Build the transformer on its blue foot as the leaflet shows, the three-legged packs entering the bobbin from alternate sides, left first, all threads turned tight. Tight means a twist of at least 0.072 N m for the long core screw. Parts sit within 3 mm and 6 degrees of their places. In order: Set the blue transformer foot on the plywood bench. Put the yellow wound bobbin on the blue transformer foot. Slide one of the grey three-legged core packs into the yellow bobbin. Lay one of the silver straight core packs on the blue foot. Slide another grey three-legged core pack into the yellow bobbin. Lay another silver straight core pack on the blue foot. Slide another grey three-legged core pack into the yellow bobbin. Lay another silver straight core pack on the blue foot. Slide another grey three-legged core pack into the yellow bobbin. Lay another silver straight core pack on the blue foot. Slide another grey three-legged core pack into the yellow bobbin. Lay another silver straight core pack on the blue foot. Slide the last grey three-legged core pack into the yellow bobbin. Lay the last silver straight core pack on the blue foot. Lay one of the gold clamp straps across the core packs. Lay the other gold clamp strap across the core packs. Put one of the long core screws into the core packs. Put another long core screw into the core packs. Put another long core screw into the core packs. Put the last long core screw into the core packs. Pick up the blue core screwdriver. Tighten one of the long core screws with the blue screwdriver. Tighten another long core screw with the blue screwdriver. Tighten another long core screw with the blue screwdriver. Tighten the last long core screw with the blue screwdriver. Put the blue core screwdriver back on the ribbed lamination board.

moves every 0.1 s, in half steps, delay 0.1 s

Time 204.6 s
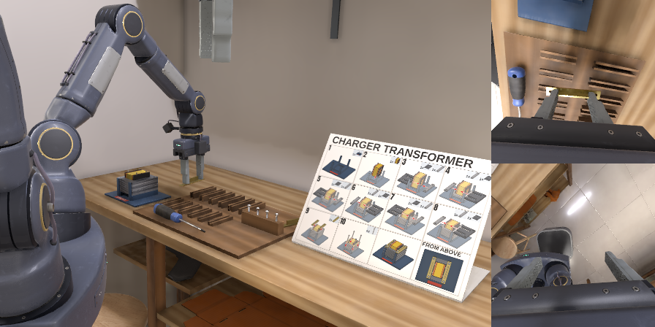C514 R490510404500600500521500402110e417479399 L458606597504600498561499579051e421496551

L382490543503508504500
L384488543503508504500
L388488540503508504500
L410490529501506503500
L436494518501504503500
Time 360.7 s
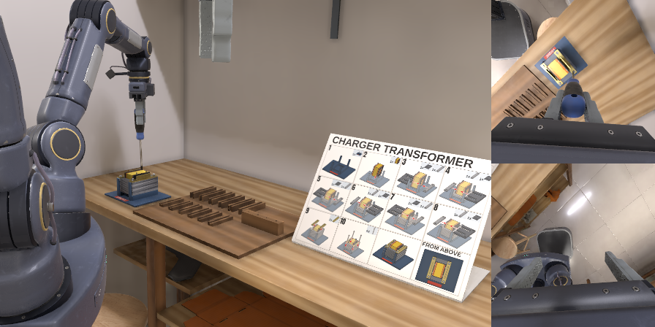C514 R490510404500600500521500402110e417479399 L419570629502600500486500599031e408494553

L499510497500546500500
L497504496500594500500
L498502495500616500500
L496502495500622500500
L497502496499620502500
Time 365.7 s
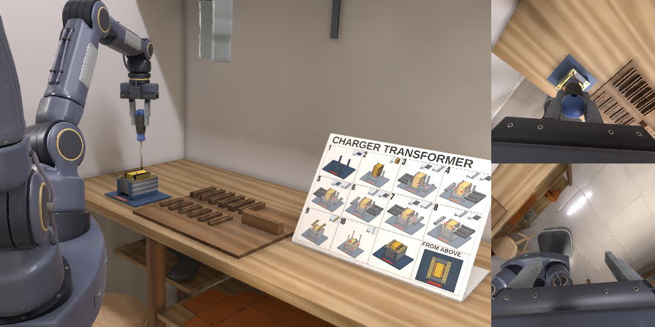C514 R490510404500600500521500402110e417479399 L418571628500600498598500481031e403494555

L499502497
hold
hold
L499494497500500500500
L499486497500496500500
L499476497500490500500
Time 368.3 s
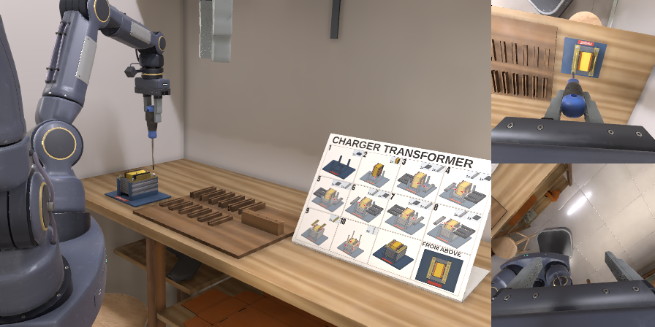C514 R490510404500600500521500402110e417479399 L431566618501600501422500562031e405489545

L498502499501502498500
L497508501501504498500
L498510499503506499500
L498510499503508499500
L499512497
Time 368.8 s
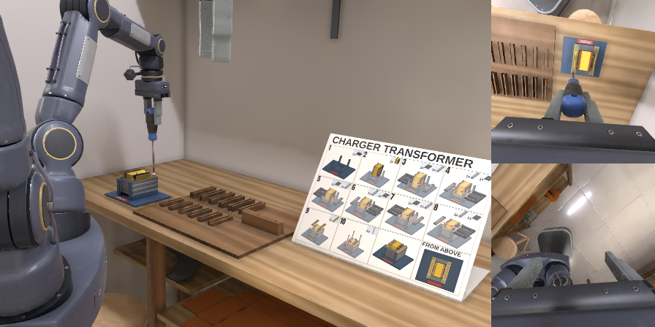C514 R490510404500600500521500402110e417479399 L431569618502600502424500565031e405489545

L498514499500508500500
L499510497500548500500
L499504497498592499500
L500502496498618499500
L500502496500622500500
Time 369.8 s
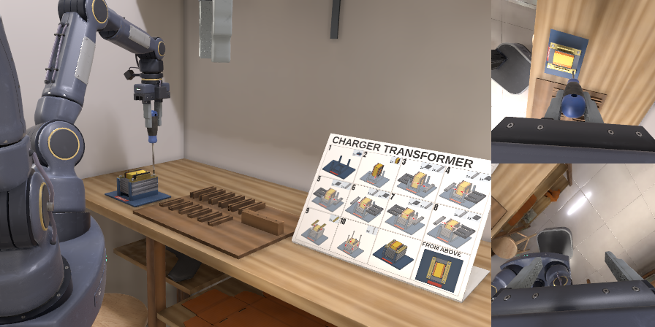C514 R490510404500600500521500402110e417479399 L431570618502600498571500571031e403490548

L497502496500624500500
L496502495500622500500
L496502495500620500500
L496502498500622500500
L496502498499624502500
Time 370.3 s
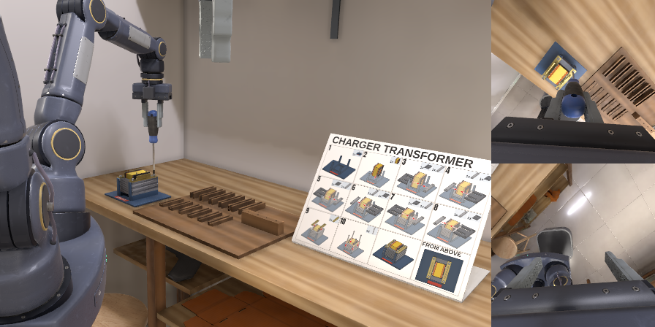C514 R490510404500600500521500402110e417479399 L430570617499600498595500468031e402490549

L496502498499620502500
L496502498500620500500
L496502500498620499500
L497502501499622502500
L498502499499622502500
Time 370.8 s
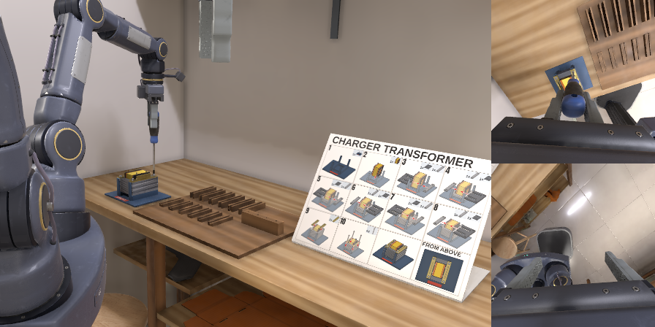C514 R490510404500600500521500402110e417479399 L430570618497600500514500401031e400491549

L498502499500620500500
L498502499500620500500
L498502499500622500500
L500502500500622500500
L500502500500622500500
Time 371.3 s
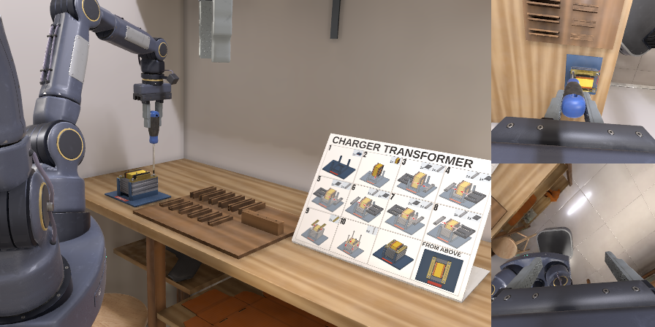C514 R490510404500600500521500402110e417479399 L430570618498600503419500442031e398490549

L500502500500622500500
L501502498500614500500
L499502497500572500500
L499502497500530500500
hold
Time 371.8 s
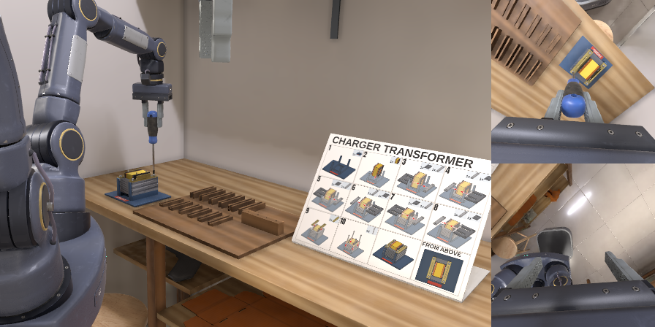C514 R490510404500600500521500402110e417479399 L430570618500600503401500514031e397490549

hold
L498494499500490500500
L498488499500472500500
L496486498500436500500
L495492497500404500500
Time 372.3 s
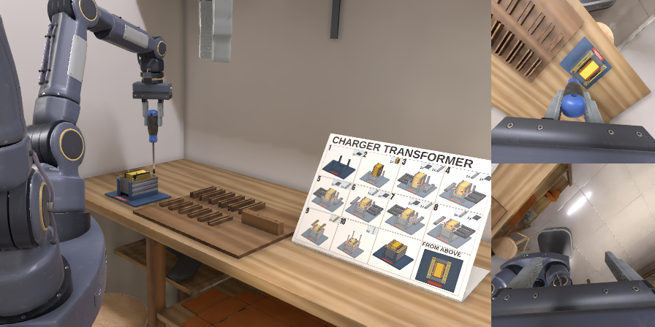C514 R490510404500600500521500402110e417479399 L430569618499600503400500492031e397490549

L497496496500386500500
L497498496500386500500
L497498496500386500500
L497498496500382500500
L497498496500382500500
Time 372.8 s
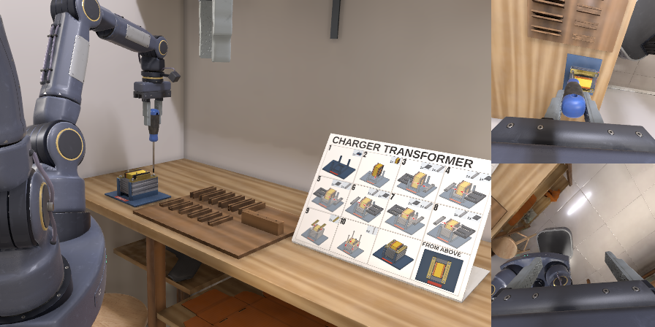C514 R490510404500600500521500402110e417479399 L430569618497600501457500410031e399490549

L497498496500382500500e501502503
L497498496500386500500
L497498496500384500500
L500498496500382500500
L500496496500384500500
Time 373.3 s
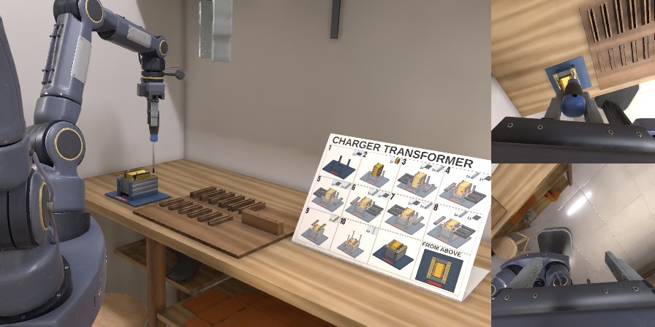C514 R490510404500600500521500402110e417479399 L430569618497600498558500419031e401491549

L499496497500382500500
L499498497500386500500
L501498498500382500500
L501498498500382500500
L501498498500384500500
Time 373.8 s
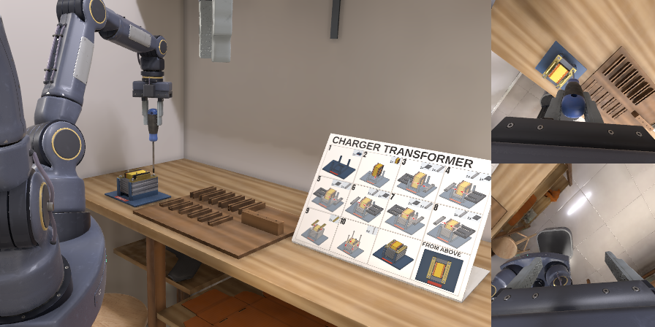C514 R490510404500600500521500402110e417479399 L431569618500600497599500513031e402490549

L499498497500386500500
L499498497500382500500
L500498500502384501500
L500498500502382501500
L498498499501390498500
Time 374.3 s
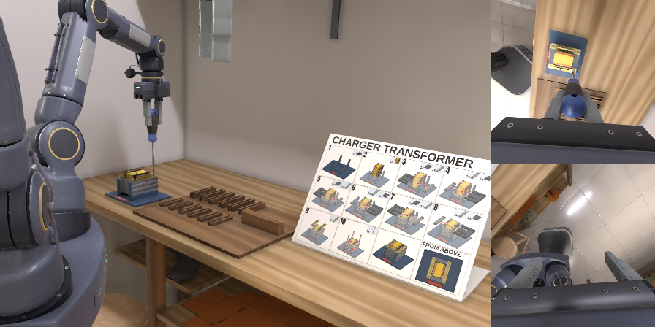C514 R490510404500600500521500402110e417479399 L431569618502600499538500593031e404490547

L498504499501430498500
L498512499500482500500
L499510497500544500500
L497504496500592500500
L497502496500616500500
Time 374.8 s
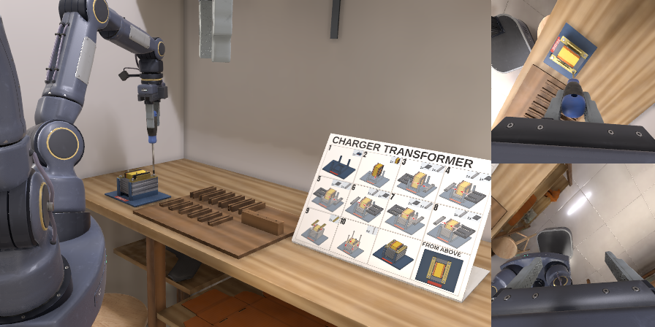C514 R490510404500600500521500402110e417479399 L431570618502600499540500592031e404490548

L497502496500618500500
L497502496500620500500
L497502496500620500500
L496502498498620499500
L496502498498622499500
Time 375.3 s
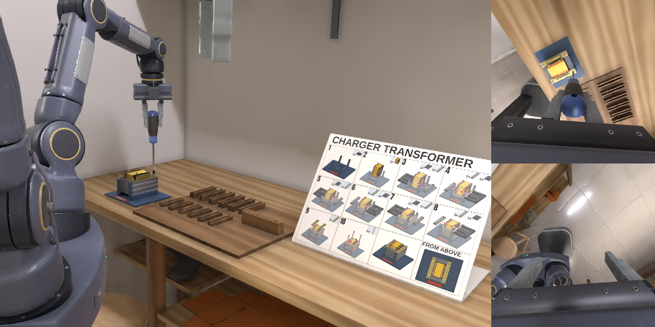C514 R490510404500600500521500402110e417479399 L430571618500600498600500509031e403490549

L496502498500622500500
L497502496500622500500
L496502498500620500500
L496502498500620500500
L498502499500620500500
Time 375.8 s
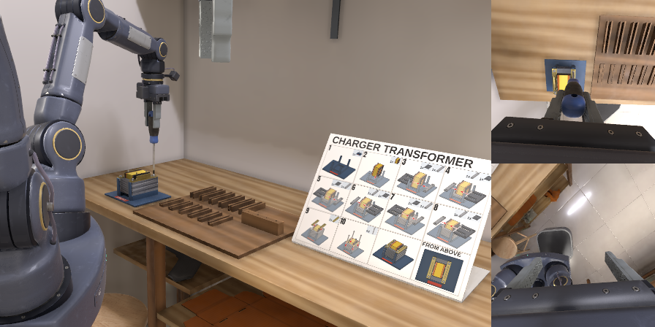C514 R490510404500600500521500402110e417479399 L430571618498600499554500416031e401490549

L498502499499622502500
L498502499499622502500
L498502499500622500500
L498502499500622500500
L500502500500624500500
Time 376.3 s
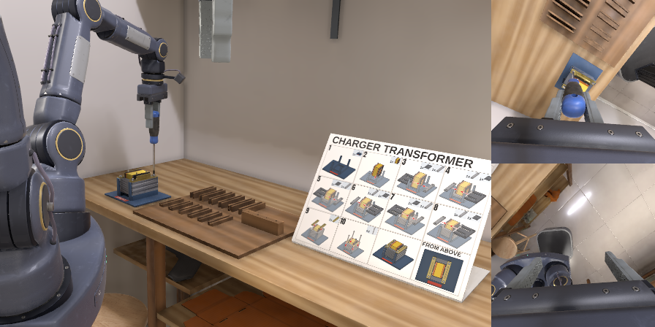C514 R490510404500600500521500402110e417479399 L430571618498600502450501413031e399490549

L500502500500622500500
L500502500500622500500
L500502500500622500500
L501502498500612500500e488504505
L499502497500572500500
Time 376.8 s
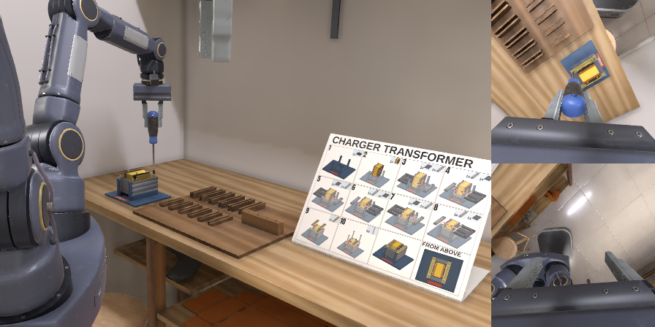C514 R490510404500600500521500402110e417479399 L430571618500600503400500502031e397490549

hold
hold
hold
L498494499500490500500
L498488499500474500500
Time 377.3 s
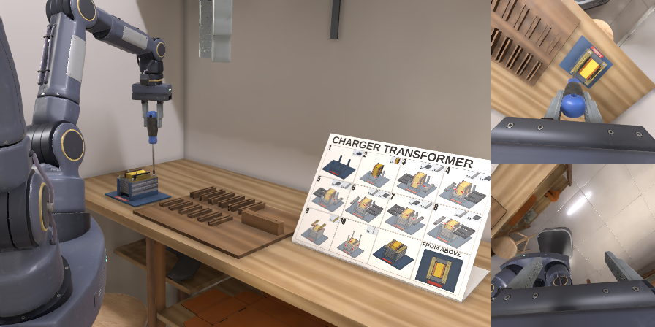C514 R490510404500600500521500402110e417479399 L430570618500600503401500511031e396490549

L498486499500438500500
L497492496500404500500
L497496496500386500500
L495498497500384500500
L496498498500384500500
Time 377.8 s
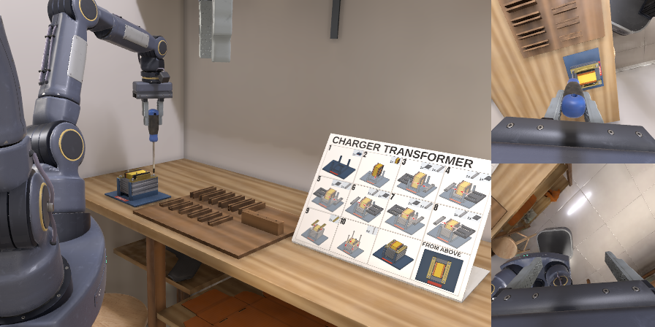C514 R490510404500600500521500402110e417479399 L430569618498600502424500435031e398490549

L497498496500382500500
L497498496500382500500
L498498495500386500500
L498498495500384500500
L498498495500382500500
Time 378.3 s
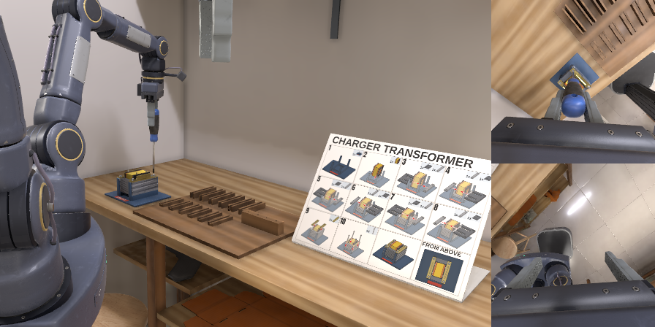C514 R490510404500600500521500402110e417479399 L430569618497600499520500402031e400491549

L499498497501384498500
L499498497501384498500
L499496497500386500500
L502496496500384500500
L502498496500382500500
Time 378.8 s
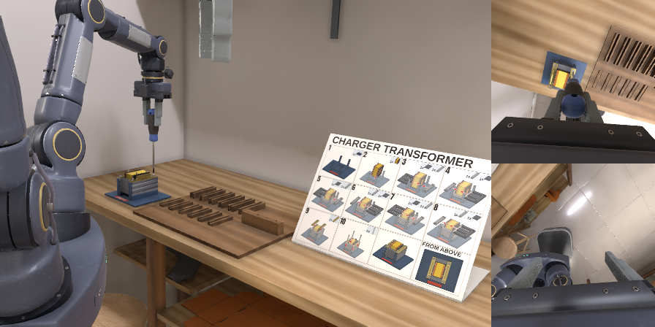C514 R490510404500600500521500402110e417479399 L430569618499600497595500470031e402491549

L499498497500382500500
L498498499500384500500
L500498500501384498500
L501498498501384498500
L500498500500382500500
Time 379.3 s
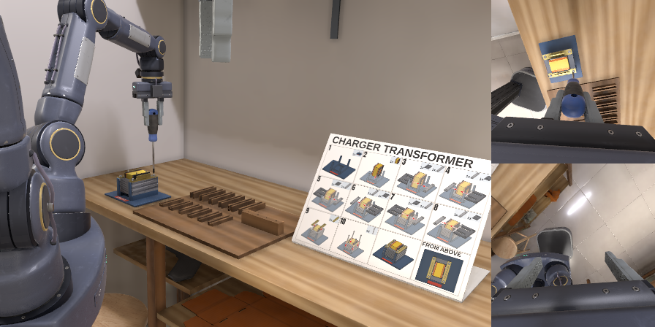C514 R490510404500600500521500402110e417479399 L431569618502600498572500569031e403490548

L498498499500384500500
L498498499500392500500
L498504499500432500500
L499512497500482500500e495502504
L497510496500544500500
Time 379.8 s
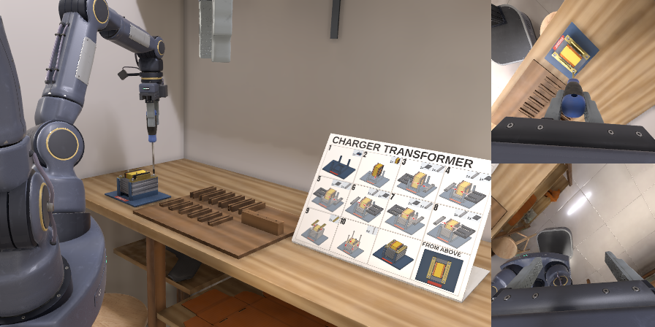C514 R490510404500600500521500402110e417479399 L431570618503600500510500600031e404490547

L498502495500592500500
L497502496500614500500
L497502496498620499500
L497502496498622499500
L497502496500620500500
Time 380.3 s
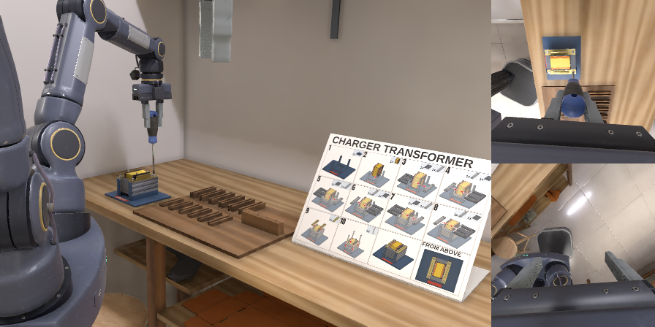C514 R490510404500600500521500402110e417479399 L431571618501600498587500549031e402490549

L497502496500620500500
L496502498500622500500
L496502498500622500500
L496502498499622502500
L496502498499622502500
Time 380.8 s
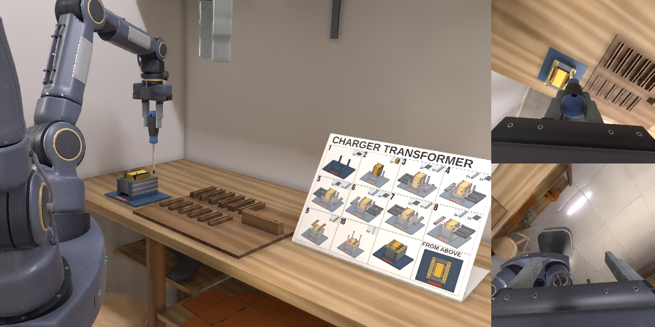C514 R490510404500600500521500402110e417479399 L430571618498600498584500446031e401491549

L496502498500622500500
L496502500498620499500
L497502501499620502500
L498502499499620502500
L498502499500620500500
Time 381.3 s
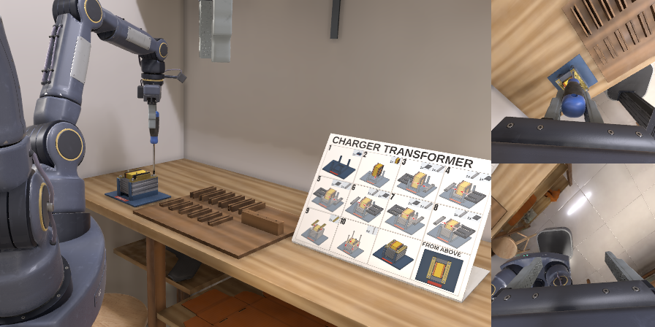C514 R490510404500600500521500402110e417479399 L430571618497600501491500400031e399491549

L498502499500622500500
L500502500500622500500
L500502500500620500500
L500502500500620500500
L501502498500620500500
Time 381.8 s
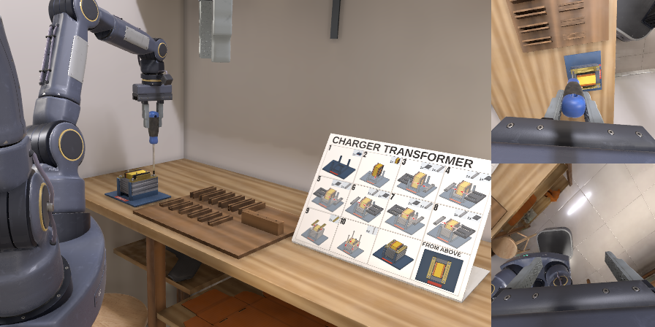C514 R490510404500600500521500402110e417479399 L430571618499600503408500461031e397491549

L501502498500614500500
L499502497500574500500
hold
hold
hold
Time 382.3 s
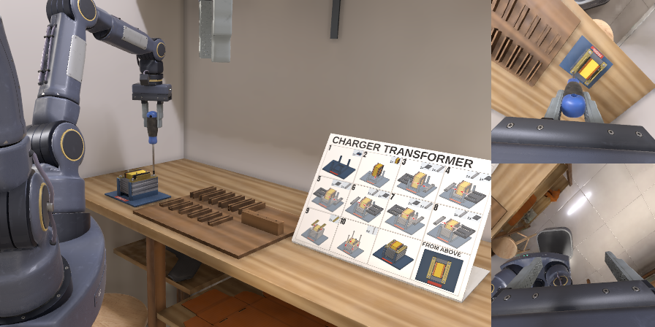C514 R490510404500600500521500402110e417479399 L430571618501600503401500514031e396490549

L498494499500490500500
L498488499500474500500
L498486499500438500500
L496492498500404500500
L496496495500388500500
